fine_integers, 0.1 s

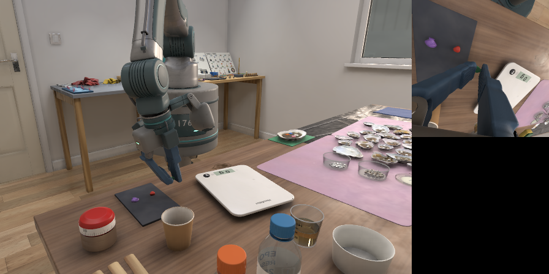R 550 -149 48, -8 23 -97, -33 91 24, 10. Base. Camera 1151 -275 346, -90 31 -31, 33 94 0
55024,-14864,4754,5239,-30349,-3677,1020,0,0,0

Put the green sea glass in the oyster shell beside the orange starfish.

52674,-10368,6630,8070,-29843,-3372,915,18,9,-1
